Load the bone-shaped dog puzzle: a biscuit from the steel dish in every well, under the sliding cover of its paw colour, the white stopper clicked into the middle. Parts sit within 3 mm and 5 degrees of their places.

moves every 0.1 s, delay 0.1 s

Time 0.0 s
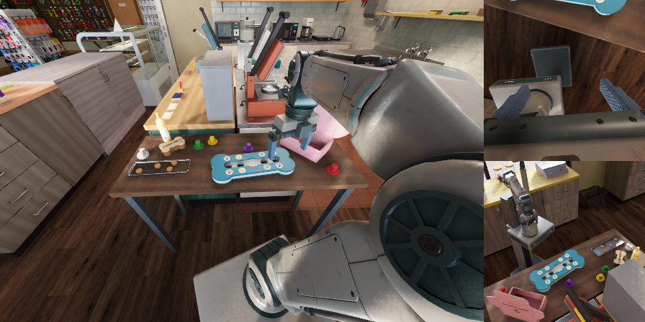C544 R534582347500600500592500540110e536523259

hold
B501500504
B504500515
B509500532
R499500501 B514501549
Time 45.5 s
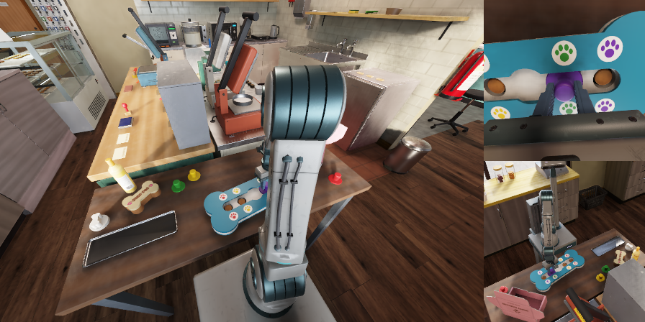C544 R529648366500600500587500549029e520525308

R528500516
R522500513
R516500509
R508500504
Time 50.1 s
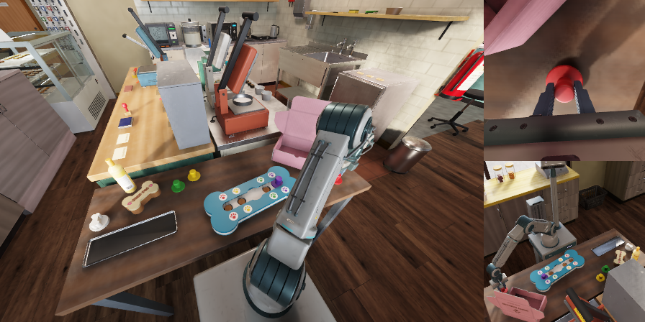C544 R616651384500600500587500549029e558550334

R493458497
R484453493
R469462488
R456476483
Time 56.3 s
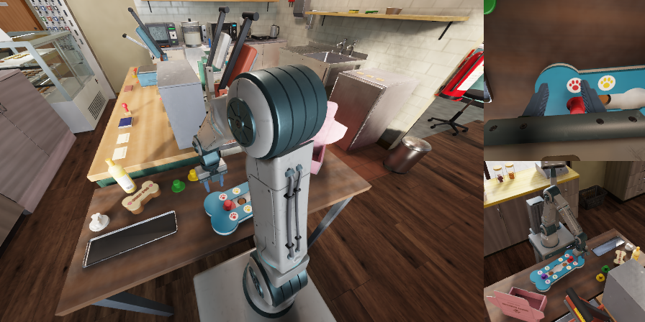C544 R465637358500600500587500549049e506524302

R462500539
R462500539
R462501538
R462502538
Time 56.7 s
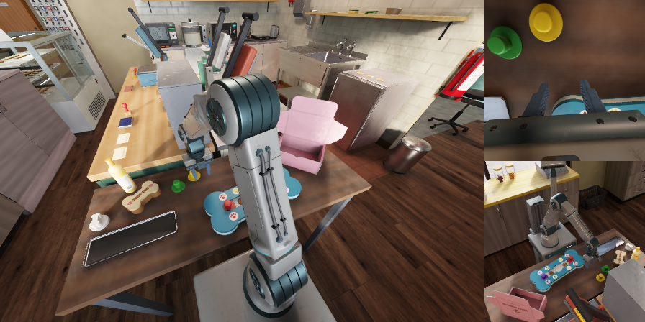C544 R449637374500600500587500549049e496532316

R465506536
R469511531
R479516522
R488517512
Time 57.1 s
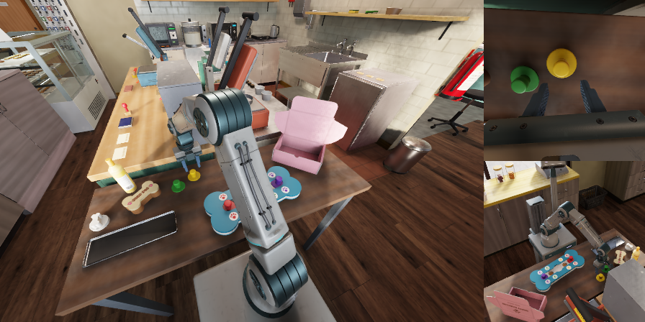C544 R437641386500600499587500549049e488541327

R496511505
R499504501
hold
hold
R501510500
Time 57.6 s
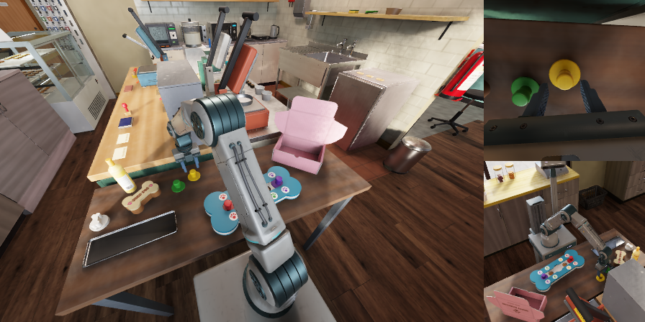C544 R436644387500600500587500549049e486543329

R501519500
R501522500
R500516500
R500510499
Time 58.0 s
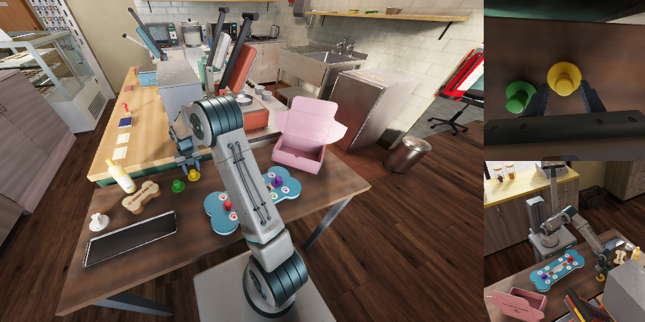C544 R436651387500600500587500549049e485546331

R500506500
hold
hold
R500499500500500500460
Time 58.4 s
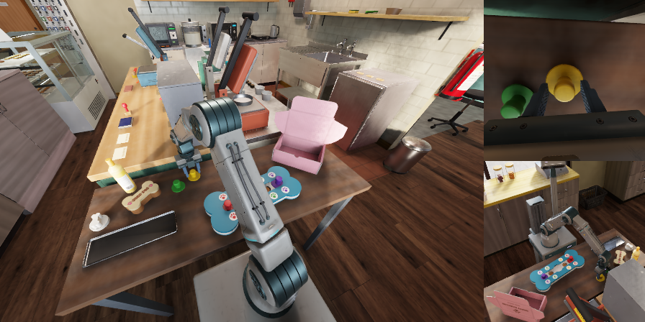C544 R436653387500600500587500549049e484546332

R500499500500500500460
R500500500500500500468
hold
R500498500
R500486500
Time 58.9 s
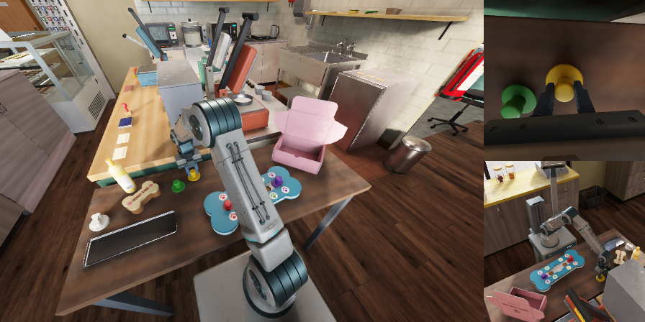C544 R436653387500600500587500549029e484546332

R501472499
R507459497
R516454494
R530462488
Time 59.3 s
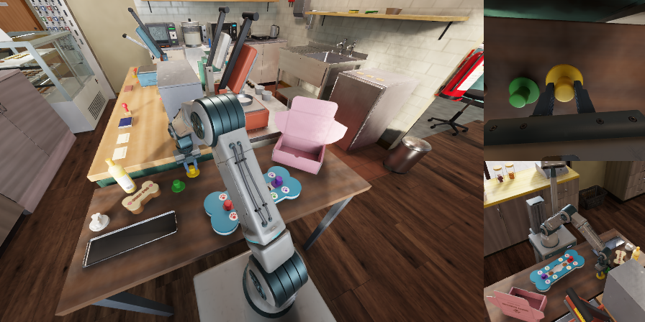C544 R438641387499600500587500549029e489540326

R542475482
R550488479
R552496478
R553500478
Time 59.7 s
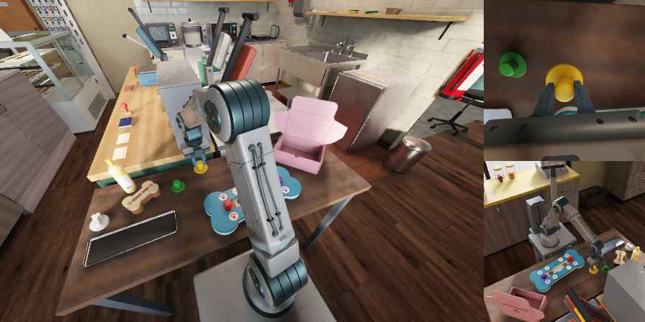C544 R455632380499600500587500550029e501530315

R553500478
R553500478
R553500478
R553500478
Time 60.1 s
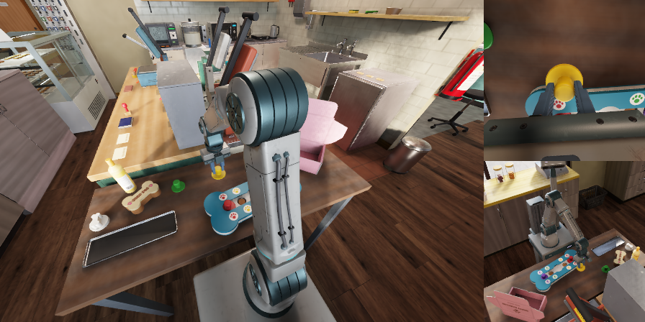C544 R477632371499600500587500550029e510524303

R553499478
R552500478
R551502479
R546509481
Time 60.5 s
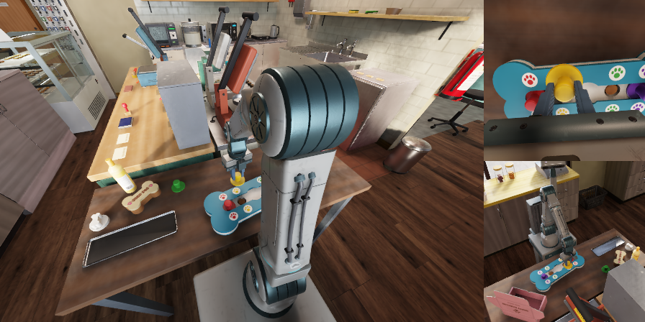C544 R498632362499600500587500550029e517521292

R538516484
R524520490
R511519495
R503512499
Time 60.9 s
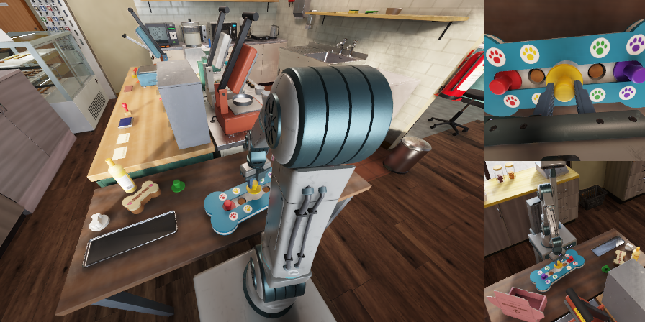C544 R512638357500600500587500549029e519521292

hold
R500500500
hold
R500501500
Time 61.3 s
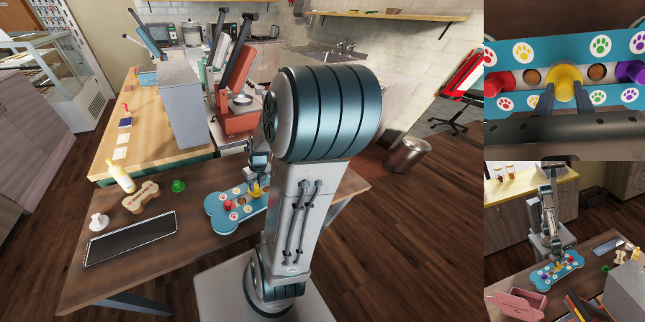C544 R512641356500600500587500549029e519521293

R500506500
R500511500
R500514500
R500514500
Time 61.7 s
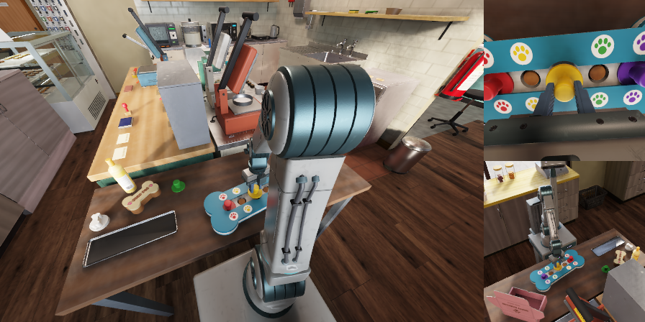C544 R512644356500600500587500549029e518522296

R500511500
R499508500
R496504498
R492502495
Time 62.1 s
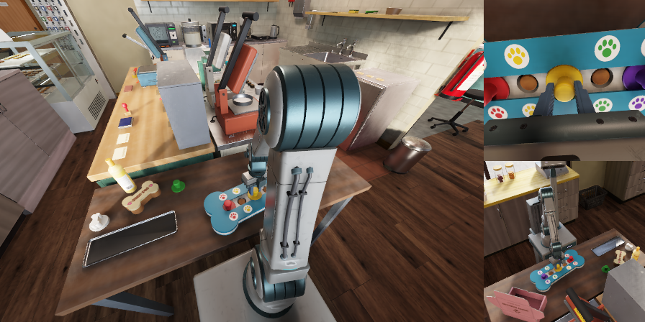C544 R512648356500600500587500549029e518523299

R486501492
R480501489
R476500487
R476500486
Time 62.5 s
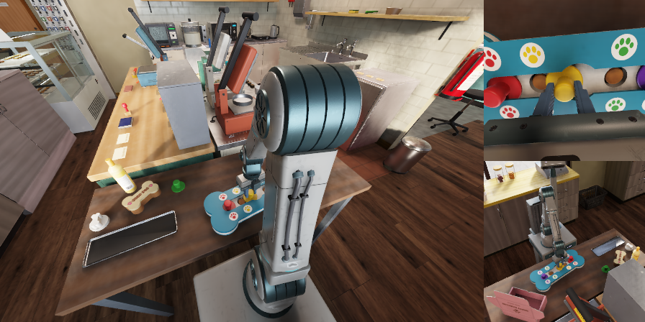C544 R505648352500600500587500549029e516522296

R480500488
R486500492
R491500495
R496500498500500500520
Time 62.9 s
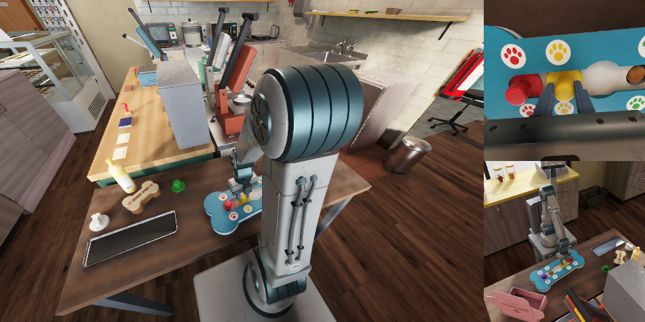C544 R498648348500600500587500549029e515522294

hold
hold
hold
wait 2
R498486501
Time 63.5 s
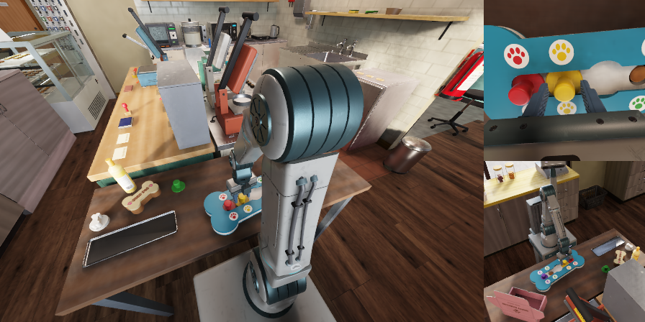C544 R498648348500600500587500549049e515522294

R492473502
R476471507
R460480512
R450491516
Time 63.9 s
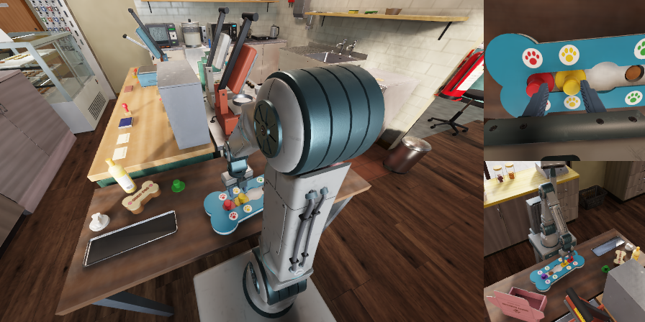C544 R489638351500600500587500550049e515521290

R448497516
R447500515
R446500516
R447500516
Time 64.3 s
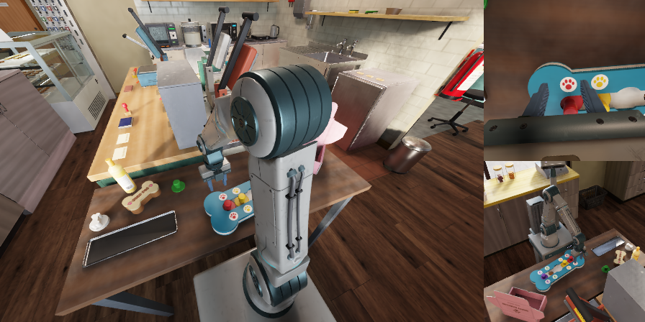C544 R467637357500600500587500549049e507524301

R447500516
R447500516
R447501516
R447501516
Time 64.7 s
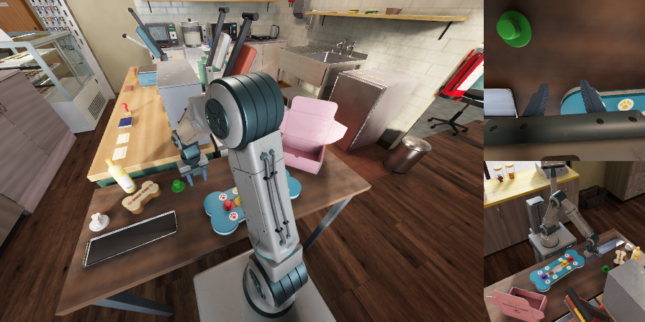C544 R445637363500600500587500549049e497530311

R448502516
R450506515
R456511513
R469515509
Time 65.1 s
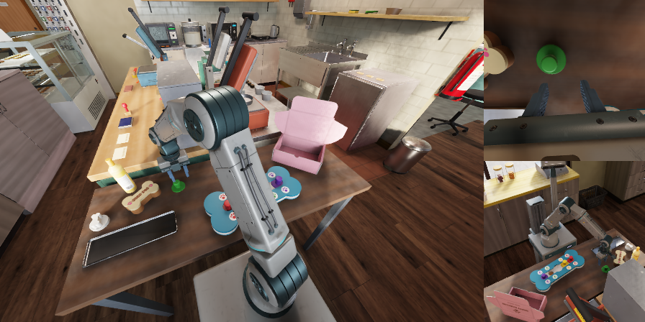C544 R425640369500600500587500550049e484538320

R483517505
R494511502
hold
hold
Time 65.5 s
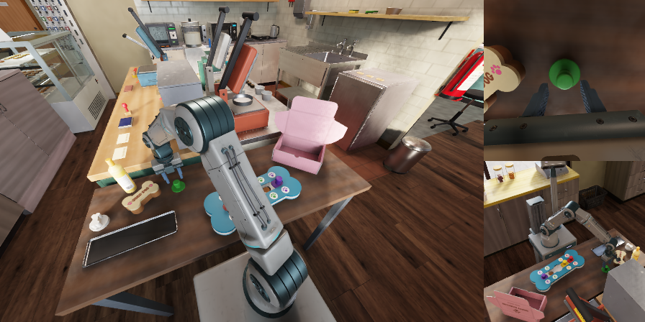C544 R420644370500600500587500550049e480542323

R501500500
hold
R500500500
R500505500
R500515500
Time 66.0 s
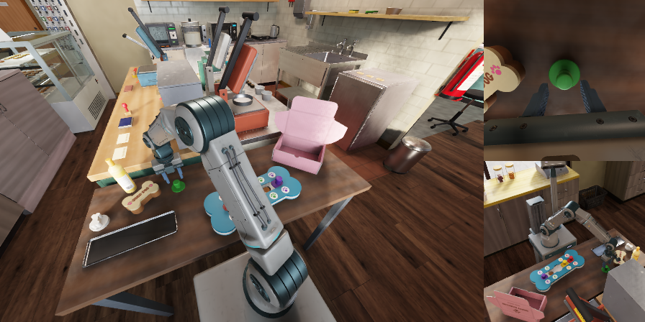C544 R420644370500600500587500550049e480542323

R500521500
R500519500
R501513500
R501508500
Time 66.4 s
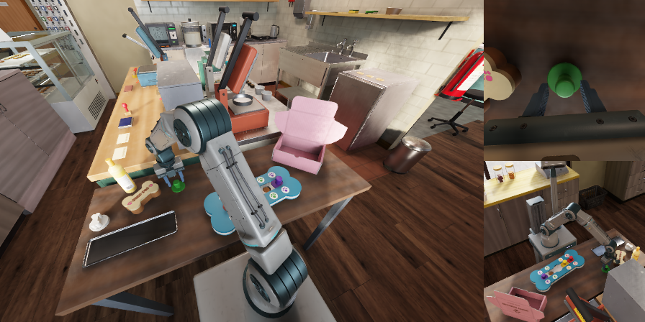C544 R420652370500600500587500550049e478545325

hold
R500501500
R500500500500500500460
R500500500500500500460
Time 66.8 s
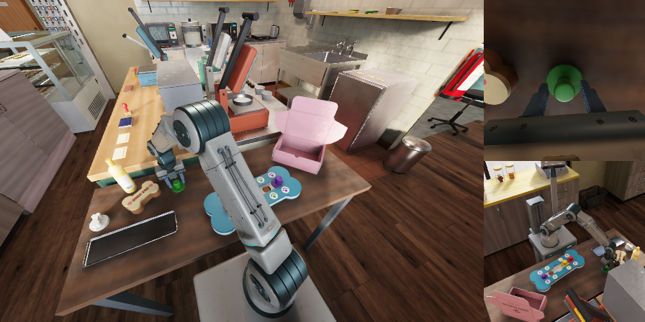C544 R420653370500600500587500550047e478545325

R500500500500500500468
hold
R500498500
R500487500
R501473500
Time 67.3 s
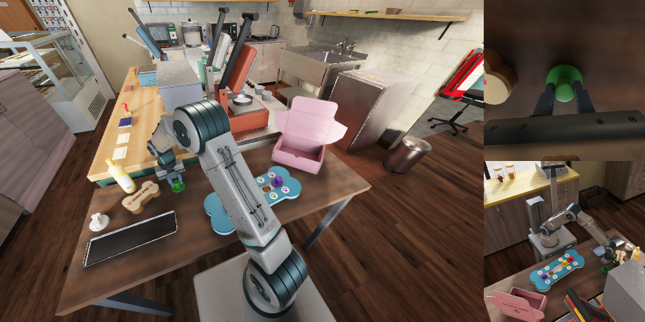C544 R420653370500600500587500550029e478544325

R508459499
R516454497
R531461495
R544475493
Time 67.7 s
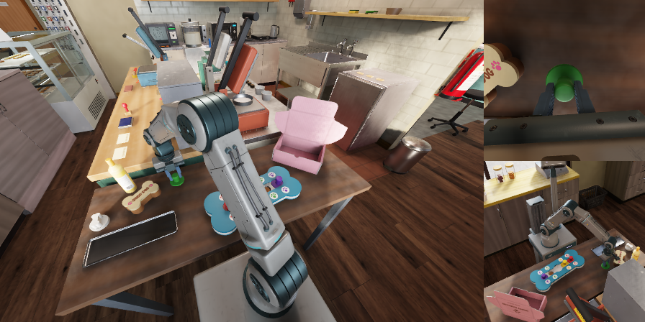C544 R425636370499600500587500550029e487536318

R553488492
R555496491
R556499490
R556500491
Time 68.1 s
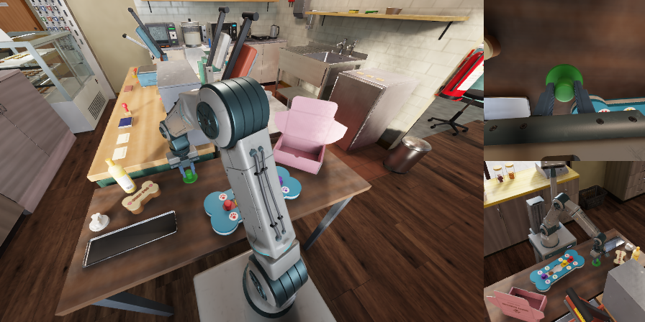C544 R446632366499600500587500550029e499528309

R556500491
R556500491
R556500491
R556500491
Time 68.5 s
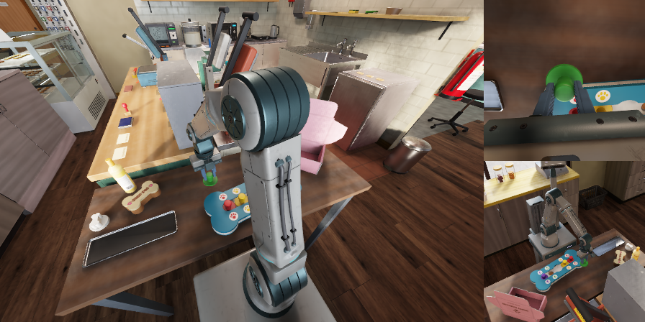C544 R469632363499600500587500550029e509524300

R556500491
R556500491
R556500491
R554501491
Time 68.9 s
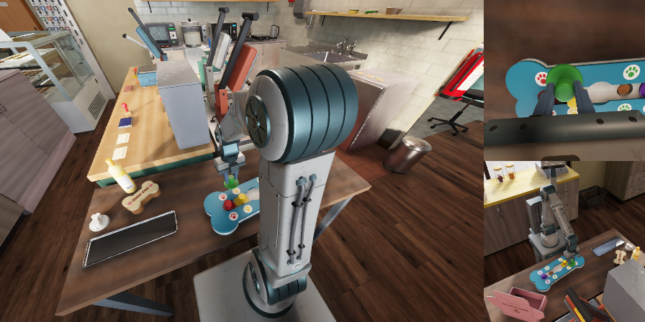C544 R492632360499600500587500550029e516521291

R548508492
R539516493
R525521496
R512520498
